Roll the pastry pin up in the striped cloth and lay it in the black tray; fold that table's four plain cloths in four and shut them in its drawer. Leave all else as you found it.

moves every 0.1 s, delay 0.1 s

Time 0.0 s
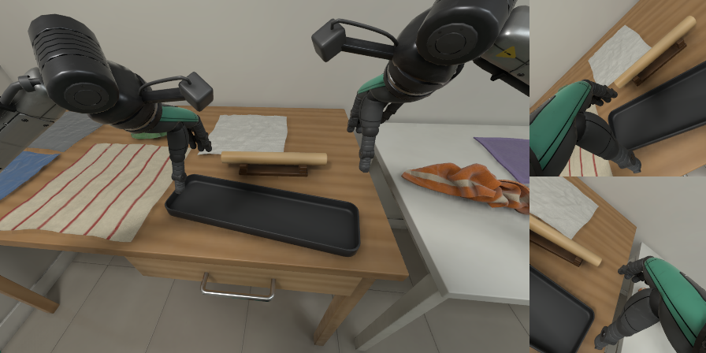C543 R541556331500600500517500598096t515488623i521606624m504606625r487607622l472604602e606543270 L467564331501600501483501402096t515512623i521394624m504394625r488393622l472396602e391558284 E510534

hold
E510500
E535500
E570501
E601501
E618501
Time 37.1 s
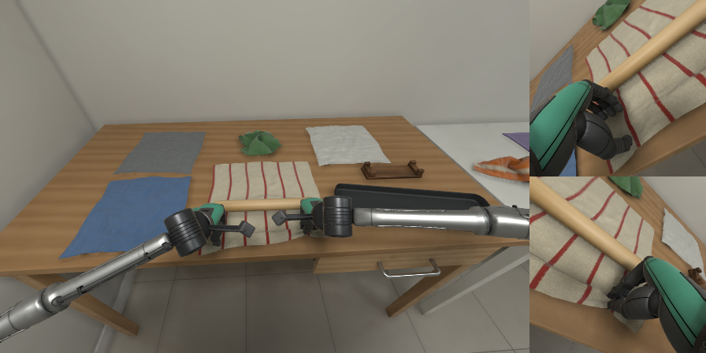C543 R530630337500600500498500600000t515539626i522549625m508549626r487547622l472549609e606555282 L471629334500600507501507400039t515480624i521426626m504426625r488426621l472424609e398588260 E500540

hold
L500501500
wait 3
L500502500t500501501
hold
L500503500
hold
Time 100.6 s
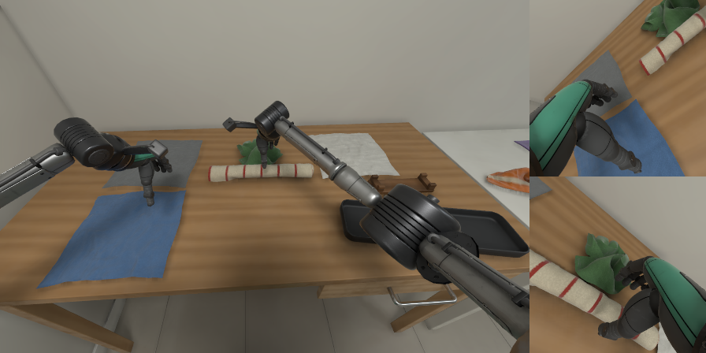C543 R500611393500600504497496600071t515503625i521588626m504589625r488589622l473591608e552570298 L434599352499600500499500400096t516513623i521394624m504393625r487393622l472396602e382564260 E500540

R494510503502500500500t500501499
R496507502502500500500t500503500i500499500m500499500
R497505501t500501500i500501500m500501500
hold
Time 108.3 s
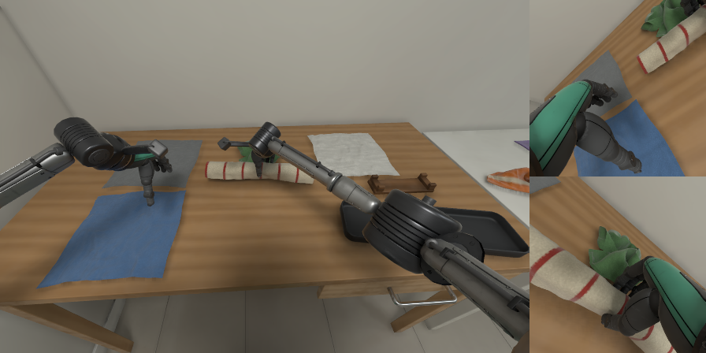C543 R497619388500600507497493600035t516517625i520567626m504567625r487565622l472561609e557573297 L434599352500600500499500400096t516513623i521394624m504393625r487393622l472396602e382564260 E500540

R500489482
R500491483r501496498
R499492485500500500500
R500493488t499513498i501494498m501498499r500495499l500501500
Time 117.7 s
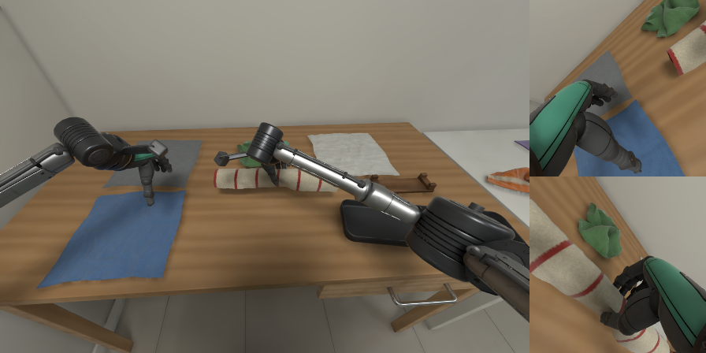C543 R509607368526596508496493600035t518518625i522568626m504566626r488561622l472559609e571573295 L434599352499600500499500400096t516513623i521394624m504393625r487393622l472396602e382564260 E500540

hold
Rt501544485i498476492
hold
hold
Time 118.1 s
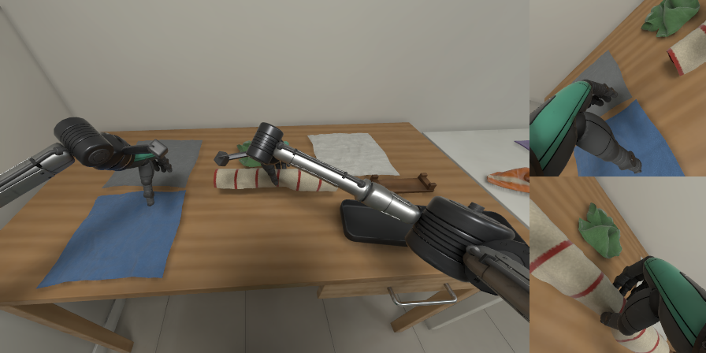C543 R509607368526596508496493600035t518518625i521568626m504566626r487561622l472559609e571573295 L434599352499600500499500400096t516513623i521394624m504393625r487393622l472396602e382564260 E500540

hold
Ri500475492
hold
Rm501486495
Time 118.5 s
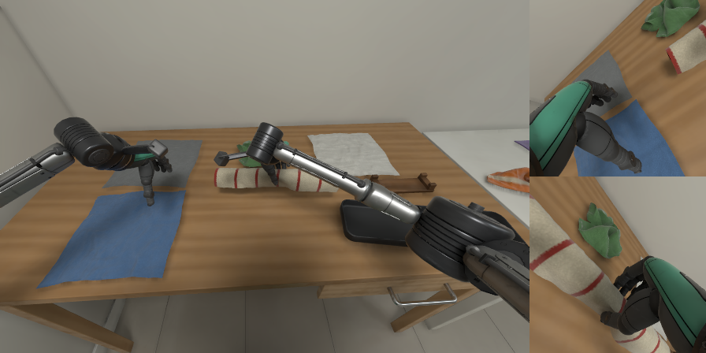C543 R509607368526596508496493600034t519518625i521568627m504567627r487561622l472559609e571573295 L434599352499600500499500400096t516513623i521394624m504393625r487393622l472396602e382564260 E500540

Rl500499500
hold
Rt501544484i498475491
hold
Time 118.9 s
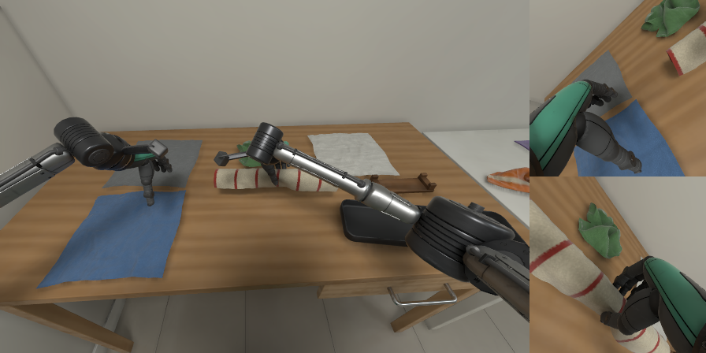C543 R509607368526596508496493600034t518518625i522568627m504567627r487561622l472558609e571573295 L434599352499600500499500400096t516513623i521394624m504393625r487393622l472396602e382564260 E500540

hold
hold
hold
hold
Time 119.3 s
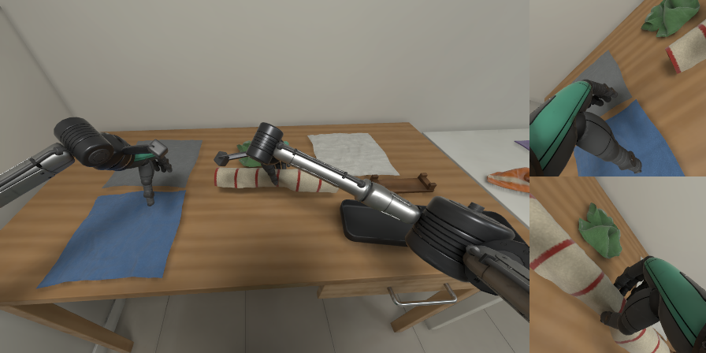C543 R509607368526596508496493600034t519518625i520568627m504566627r487560622l472558609e571573295 L434599352499600500499500400096t516513623i521394624m504393625r487393622l472396602e382564260 E500540

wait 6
R501499499
R505499498
R510499496
R517499494
R523499492
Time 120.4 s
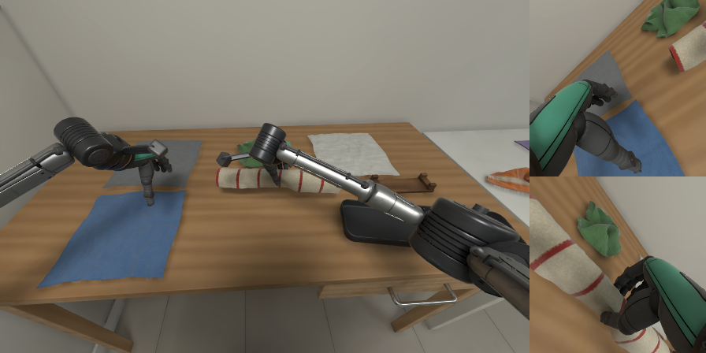C543 R512607367526596508496493600034t519518625i520568627m504566627r487560622l472558609e575573293 L434599352500600500499500400096t516513623i521394624m504393625r487393622l472396602e382564260 E500540

R531499491
R536499489e533498487
R540499488
R543499487
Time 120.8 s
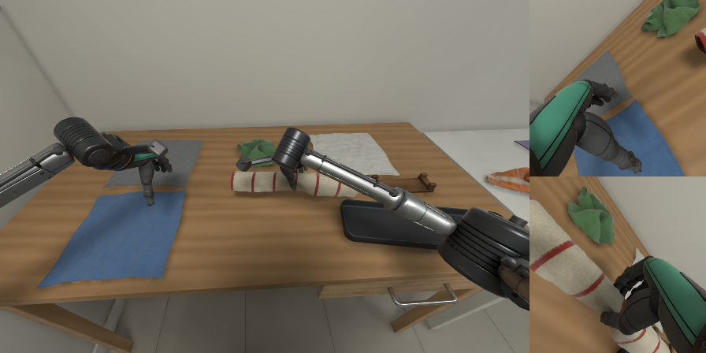C543 R525607362526596508495493600034t519518625i520568627m504566627r487560622l472558609e588573287 L434599352500600500499500400096t516513623i521394624m504393625r487393622l472396602e382564260 E500540

R545499486
R545499486
R545499486
R544499486e535486473
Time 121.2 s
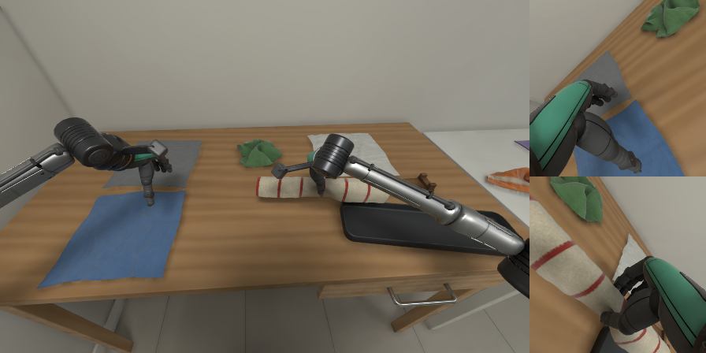C543 R544607357526596508495493600034t519518625i520568627m504566627r487560622l472558609e604571276 L434599352500600500499500400096t516513623i521394624m504393625r487393622l472396602e382564260 E500540

R544499487e533483472
R545500488500501499500e530482470
R546500490502502499500
R546501491503503499500
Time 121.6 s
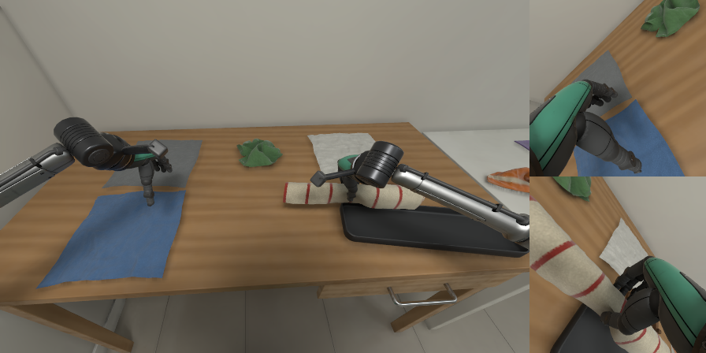C543 R563608351526596509496492600034t519518625i520568627m504566627r487560622l472558609e616564263 L434599352499600500499500400096t516513623i521394624m504393625r487393622l472396602e382564260 E500540

R545502491503504499500
R545501492503504499500
R546501492503504499500
R546501492503504499500
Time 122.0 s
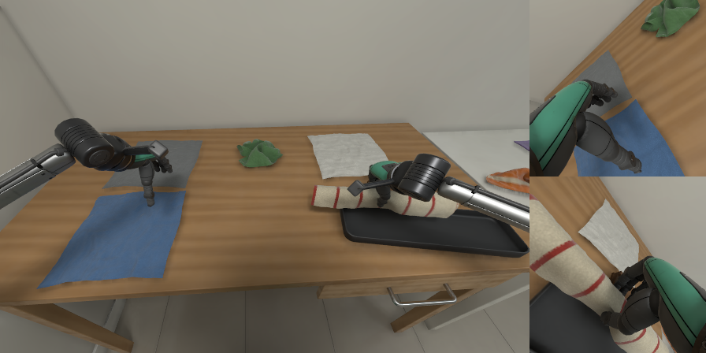C543 R582609348528595512501487599034t518518625i520568627m504566627r487560621l472558609e624555251 L434599352500600500499500400096t516513623i521394624m504393625r487393622l472396602e382564260 E500540

R546501492503503499500
R545501492504503499500
R541502492504503499500
R535504493503503499500
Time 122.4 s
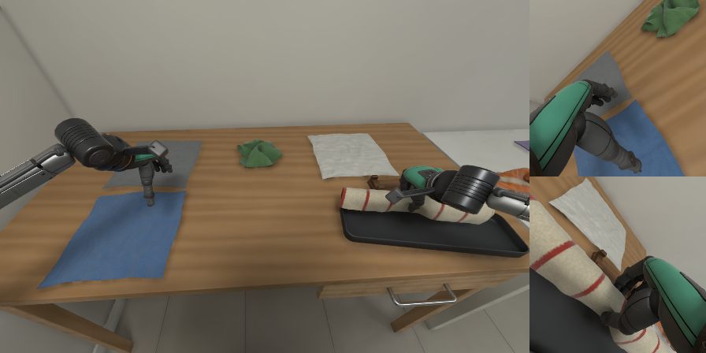C543 R601610344529594515506482598034t518518625i520568627m504566627r487560621l472558609e628544241 L434599352500600500499500400096t516513623i521394624m504393625r487393622l472396602e382564260 E500540

R526508495
R516512496501502500500
R508513497
R503511498
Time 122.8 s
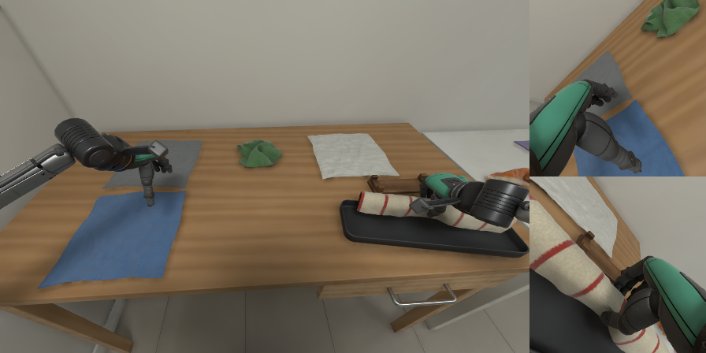C543 R611614342530594517509480598034t518518625i520568627m504566627r487560621l472558609e628542238 L434599352499600500499500400096t516513623i521394624m504393625r487393622l472396602e382564260 E500540

hold
R500501500
hold
hold
hold
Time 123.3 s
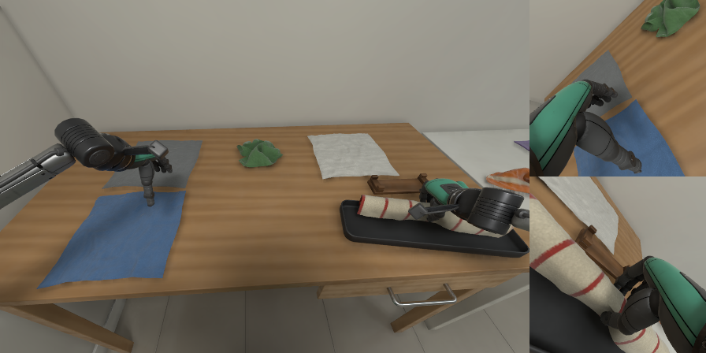C543 R611617342530594517509480598034t518518625i520568627m504566627r487560621l472558609e628543239 L434599352499600500499500400096t516513623i521394624m504393625r487393622l472396602e382564260 E500540

hold
E498500
E481501
E452502
E420503
E400504
E398504
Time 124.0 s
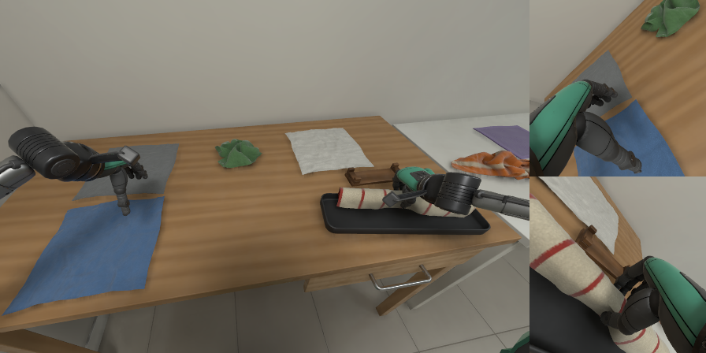C544 R586616363526594522489480597034t518518625i520568627m504566627r487560621l472558609e624542265 L411599336499600500519500402096t516513623i521394624m504393625r487393622l472396602e378564235 E488541

E419503
E451502
hold
hold
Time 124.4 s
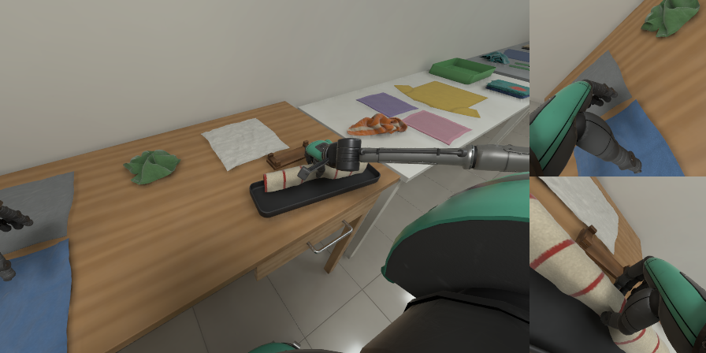C544 R540616383518594530458480589034t518518625i520568627m504566627r487560621l472558609e607542303 L382599302499600500550500413096t516513623i521394624m504393625r487393622l472396602e384564196 E469541

hold
hold
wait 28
R500500499
R500502499501500500500
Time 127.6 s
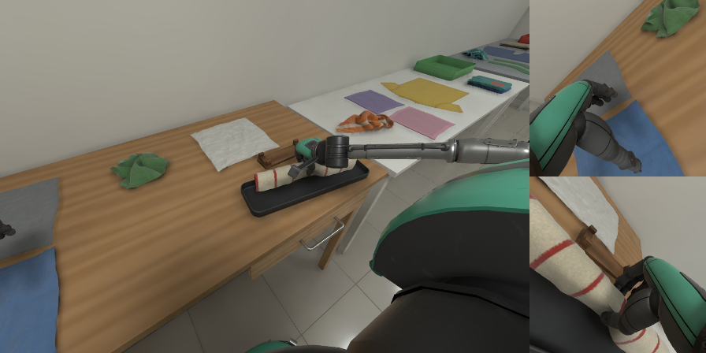C544 R538616384517594530457480588034t518518625i520568627m504566627r487560621l472558609e606542304 L381599300499600500551500414096t516513623i521394624m504393625r487393622l472396602e384564195 E469541

R499504499503499501500
R499505500504499501500
R499507499504500501500
R499508499504500502500
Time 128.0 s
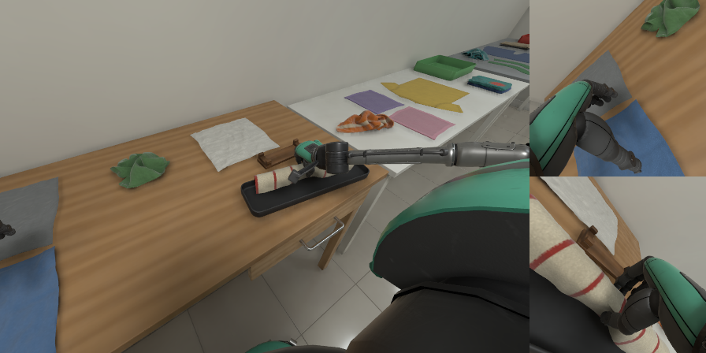C544 R538619384516593534457475587034t518518625i520568627m504566627r487560621l472558609e606543305 L381599300499600500551500414096t516513623i521394624m504393625r487393622l472396602e384564195 E469541

R499509498504500502500
R500509497504500502500
R501508496
R502506495
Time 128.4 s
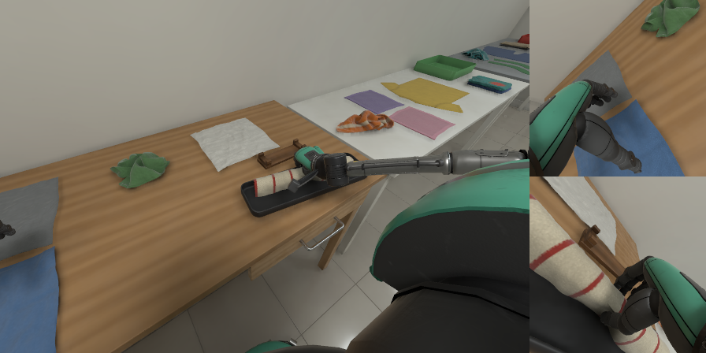C544 R537623383513591539458470585034t519518625i520568627m504566627r487560621l472558609e606545305 L381599300499600500551500414096t516513623i521394624m504393625r487393622l472396602e384563195 E469541

R502504495
R502502496
R501501498
R500500499
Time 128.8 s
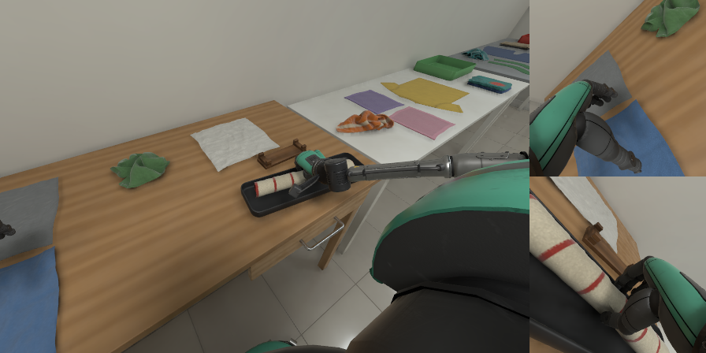C544 R538625382513591539458470585034t519518625i520568627m504566627r487560621l472558609e606545304 L381599300499600500551500414096t516513623i521394624m504393625r487393622l472396602e384564195 E469541

hold
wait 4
R500500499
R501500498
R501501498
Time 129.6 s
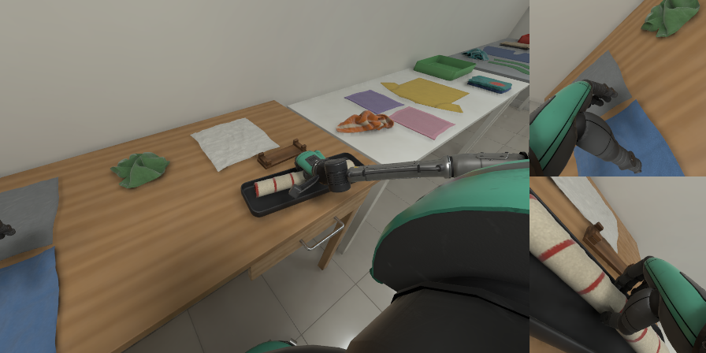C544 R538625382513591539458470585034t519518625i520568627m504566627r487560621l472558609e606545304 L381599300499600500551500414096t516513623i521394624m504393625r487393622l472396602e384564195 E469541

R501501498
R501502497
R502502497
R502503496
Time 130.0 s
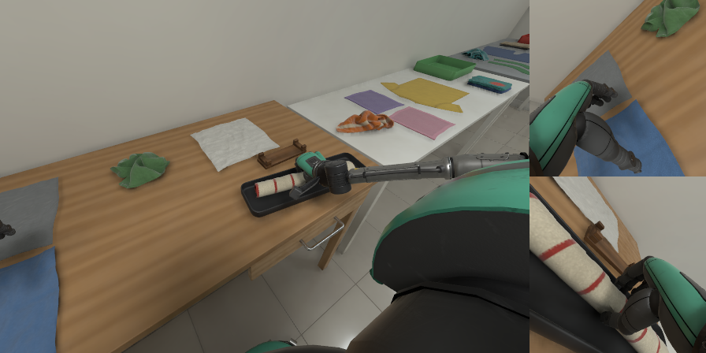C544 R538626381513591539458470585034t519518625i520568627m504566627r487560621l472558609e606545304 L381599300499600500551500414096t516513623i521394624m504393625r487393622l472396602e384564195 E469541

R502504496
R499499501
hold
hold
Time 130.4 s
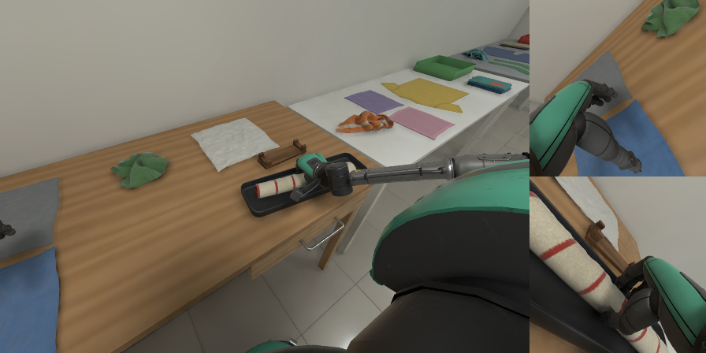C544 R539625381513591539457470585034t519518625i520568627m504566627r487560621l472558609e606545304 L381599300499600500551500414096t516513623i521394624m504393625r487393622l472396602e384564195 E469541

hold
hold
hold
hold
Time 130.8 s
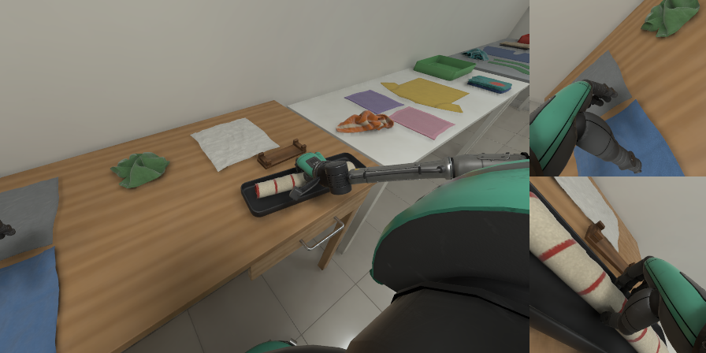C544 R539625381513591539458470585034t519518625i520568627m504566627r487560621l472558609e606545304 L381599300499600500551500414096t516513623i521394624m504393625r487393622l472396602e384564195 E469541

hold
hold
hold
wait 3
R500500500t500539487i501479493m500489495r501499499l500503501
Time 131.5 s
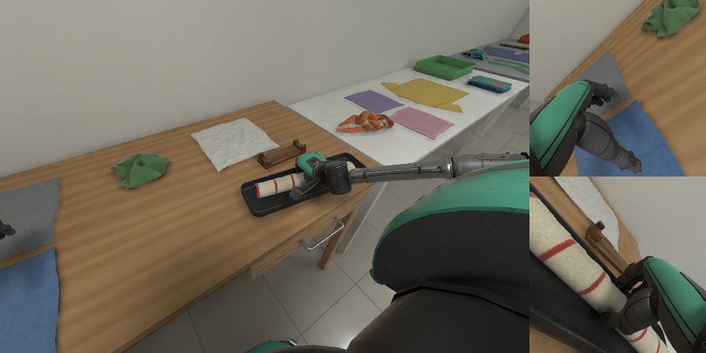C544 R538626381513591539458470585034t519518625i520568627m504566627r487560621l472558609e606545304 L381599300499600500551500414096t516513623i521394624m504393625r487393622l472396602e384564195 E469541

Rt498520496i501494498m500501498r500510501l498513502
Rt497499499i501510499m500513499r500521501l500523500
R500500500t497491499i500514499m500516499r500517500
Rt498487499i500514499m500514499r500512499l501513499
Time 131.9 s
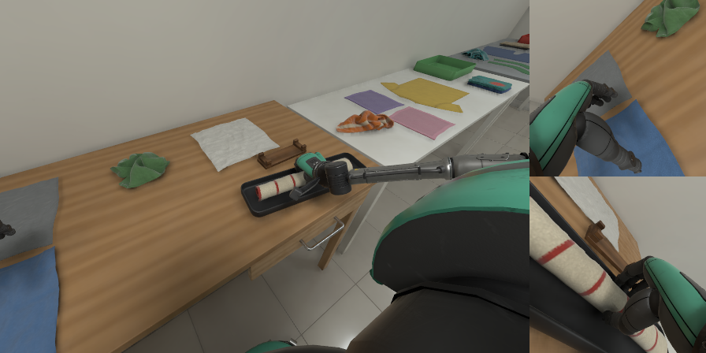C544 R538626381513591539458470585044t516518625i521577626m504578626r487577622l472578610e606545304 L381599300499600500551500414096t516513623i521394624m504393625r487393622l472396602e384564195 E469541

Rt499491499i500508499m500506499r500507499l501508499
Rt500497500i500502500r500504500
Ri500499500
hold
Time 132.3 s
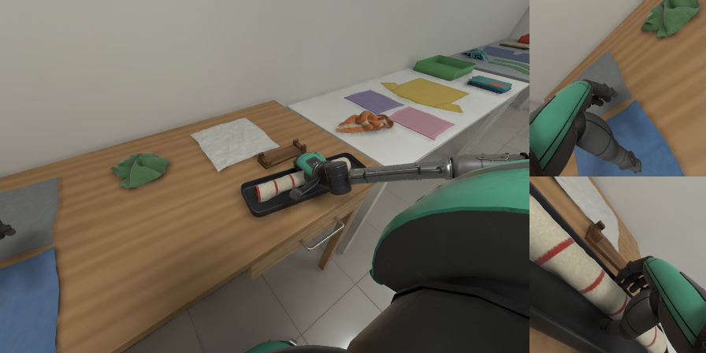C544 R538626381513591539458470585060t515509624i521584625m504584625r487584622l473586609e606545304 L381599300499600500551500414096t516513623i521394624m504393625r487393622l472396602e384564195 E469541

Rt500501500
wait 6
R500496498
R499491496
R498485494
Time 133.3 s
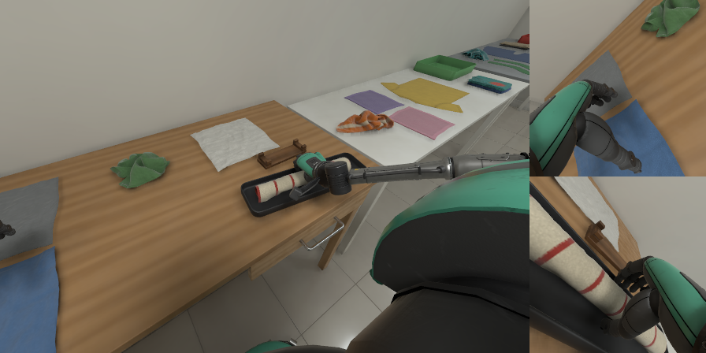C544 R539625380513591539458470585059t515510624i521584625m504584625r487584622l473586609e607543304 L381599300499600500551500414096t516513623i521394624m504393625r487393622l472396602e384563195 E469541

R497481492
R496477490
R494474489
R492474490496498502500
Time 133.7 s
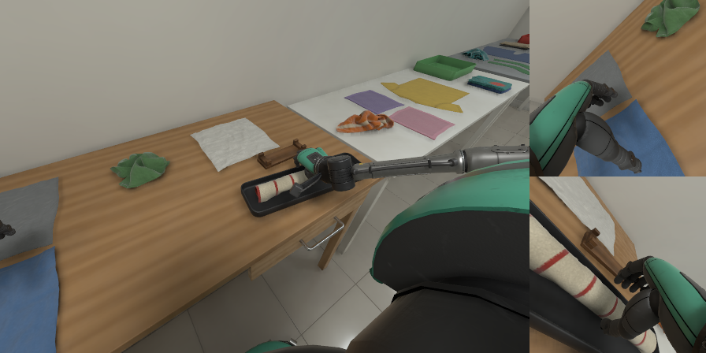C544 R537616377513591539458470585059t515510624i521584625m504584625r487584622l473586609e608538302 L381599300499600500551500414096t516513623i521394624m504393625r487393622l472396602e384564195 E469541

R489476491491497504500
R486478492488496505500
R484480492487495506500
R485482493488495506500
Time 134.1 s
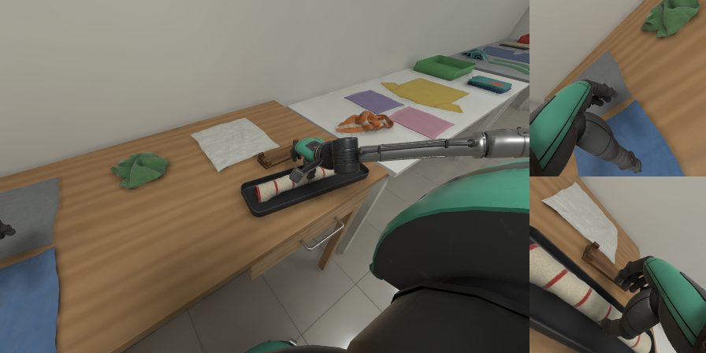C544 R532607373507596528455478587059t515510624i521584625m504584625r487584622l473586609e609532300 L381599300499600500551500414096t516513623i521394624m504393625r487393622l472396602e384564195 E469541

R486484494489496505500
R489487495490497504500
R491489496492497504500
R492491497494498503500
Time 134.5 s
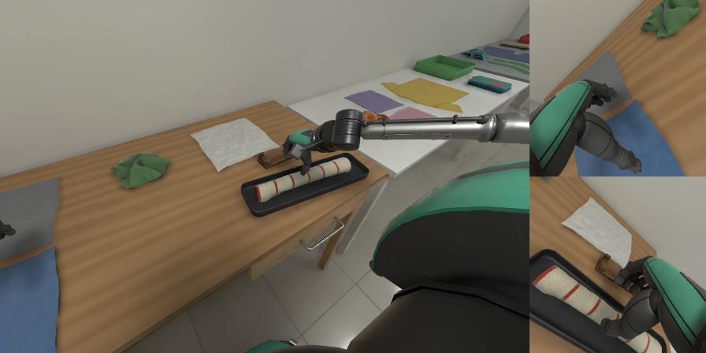C544 R526601370498599513451488586059t515510624i521584625m504584625r487584622l473586609e609531300 L381599300499600500551500414096t516513623i521394624m504393625r487393622l472396602e384564195 E469541

R494493498496498502500
hold
hold
hold
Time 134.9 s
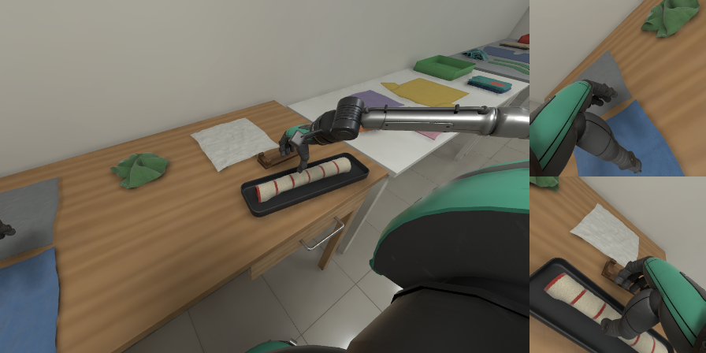C544 R524599369496600508449491586059t515510624i521584625m504584625r487584622l473586609e609532301 L381599300499600500551500414096t516513623i521394624m504393625r487393622l472396602e384564195 E469541

hold
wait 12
E510500
E534500
E568500
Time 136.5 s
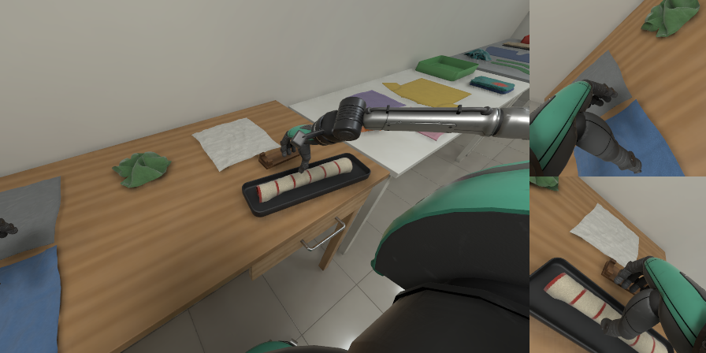C544 R529599368496600509453491588059t515510624i521584625m504584625r487584622l473586609e612532296 L384599305499600500548500412096t516513623i521394624m504393625r487393622l472396602e383563199 E471541

E599500
E615500
E613500
E591500
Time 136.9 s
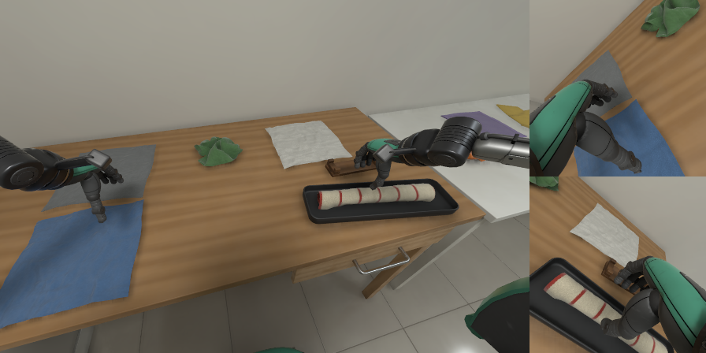C545 R583598343500600509494491599059t515510624i521584625m504584625r487584622l473586609e628532244 L425599347499600500506500400096t516513623i521394624m504393625r487393622l472396602e380563251 E496541

E557500
hold
hold
hold
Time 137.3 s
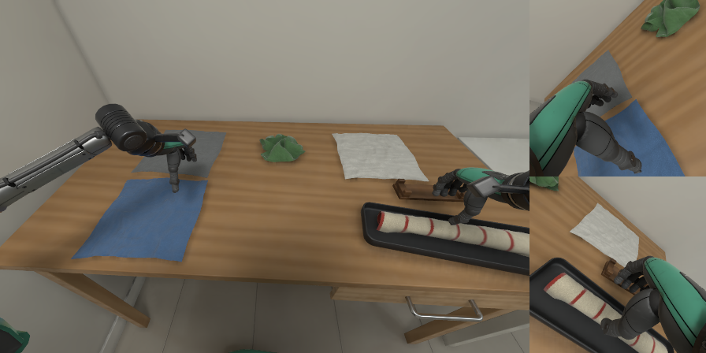C545 R603598325502600509513491599059t515510624i521584625m504584625r487584622l473586609e628532219 L449599359499600500487500401096t516513623i521394624m504393625r487393622l472396602e386563274 E507541

hold
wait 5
B500506503
B501517507
R498499500 B502530513
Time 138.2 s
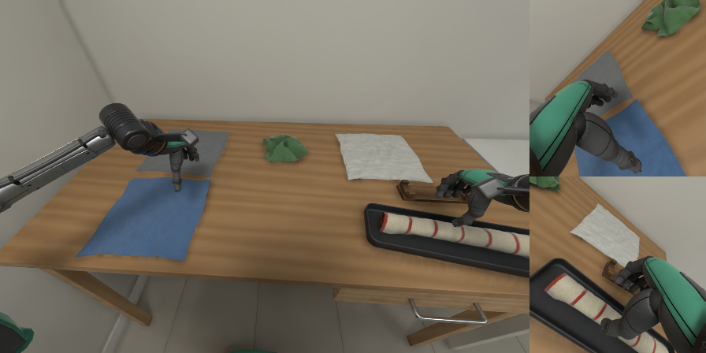C544 R603599325501600509514491599059t515510624i521584625m504584625r487584622l473586609e626532219 L448598359499600500486500401096t516513623i521394624m504393625r487393622l472396602e384563275 E507541

B502541517
B502549521
B502554523
B503555524
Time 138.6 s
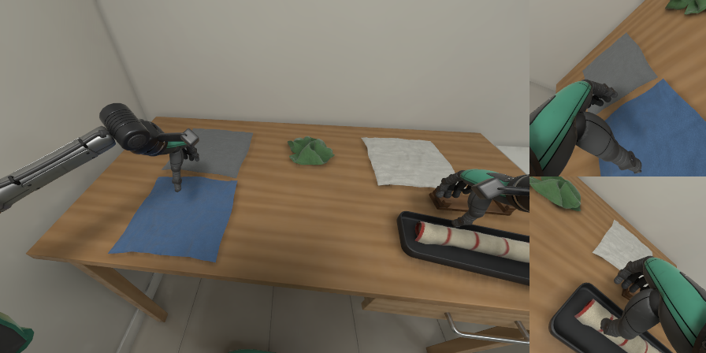C545 R604598325502600509514491599059t515510624i521584625m504584625r487584622l473586609e628532218 L449599359499600500487500401096t516513623i521394624m504393625r487393622l472396602e386563275 E507541

B502553523
B502547521
B502539517
B502529513
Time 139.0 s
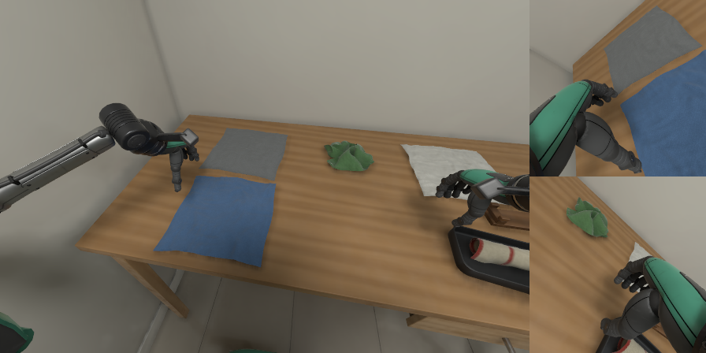C545 R604598325502600509514491599059t515510624i521584625m504584625r487584622l473586609e629532218 L449599359500600500486500401096t516513623i521394624m504393625r487393622l472396602e387563274 E507541

B501516507
hold
R505502499500500501500
hold
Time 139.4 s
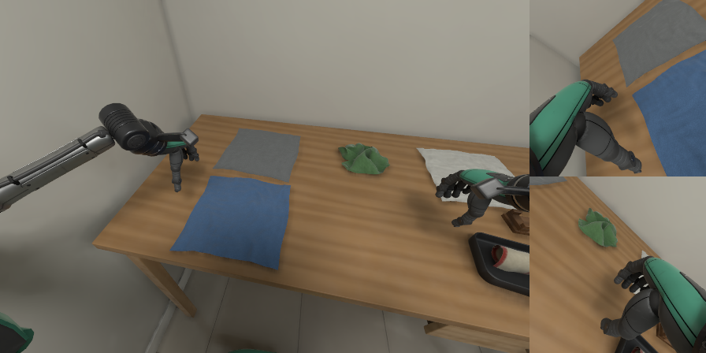C545 R604599325502600509514491599059t515510624i521584625m504584625r487584622l473586609e628532218 L449599359500600500486500401096t516513623i521394624m504393625r487393622l472396602e386563275 E507541

hold
R497498500
hold
hold
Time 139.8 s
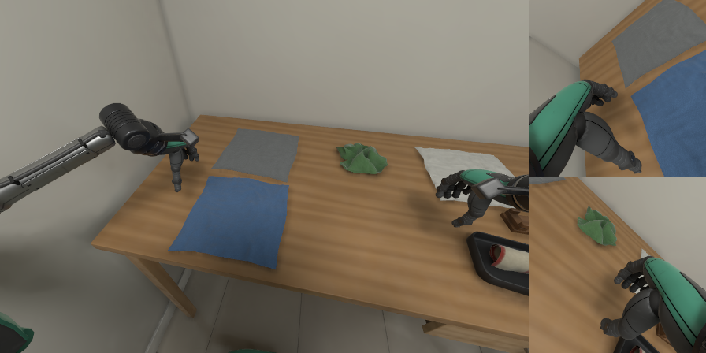C545 R604598325502600509514491599059t515510624i521584625m504584625r487584622l473586609e628532218 L449599359500600500486500401096t516513623i521394624m504393625r487393622l472396602e387563275 E507541

hold
hold
hold
hold
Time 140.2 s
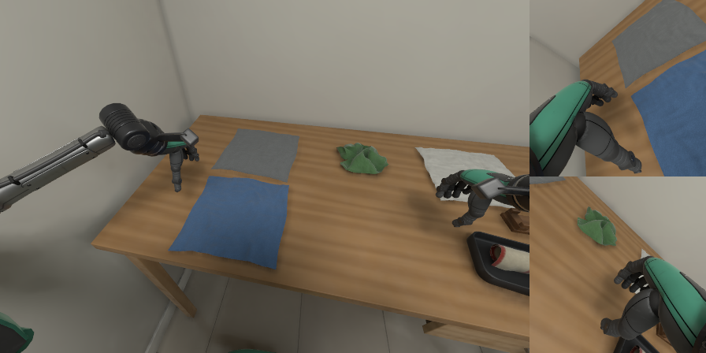C545 R603599325501600509514491599059t515510624i521584625m504584625r487584622l473586609e628532218 L449599359499600500486500401096t516513623i521394624m504393625r487393622l472396602e386563275 E507541

hold
hold
hold
hold
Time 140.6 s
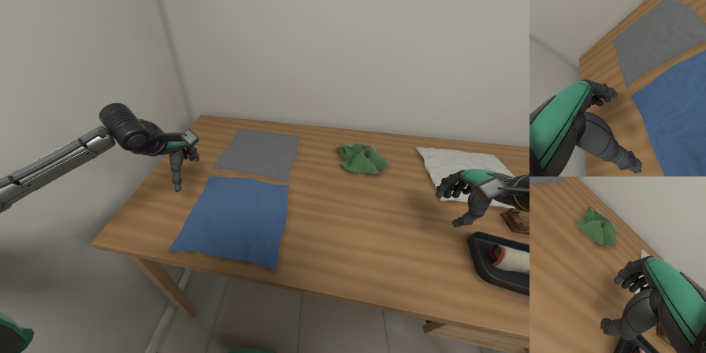C545 R604598325502600509514491599059t515510624i521584625m504584625r487584622l473586609e628532218 L449599359499600500486500401096t516513623i521394624m504393625r487393622l472396602e386563275 E507541

hold
hold
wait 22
R494500501t500504500i500496500m500496500r500496500l500497500 L500501500t499491501i500509501m500504500r500504500l500503502
R488501502t500505500i500495500m500495500r500495500l500496500 L500502499t499486501i500514501m500510500r500509500l500507504
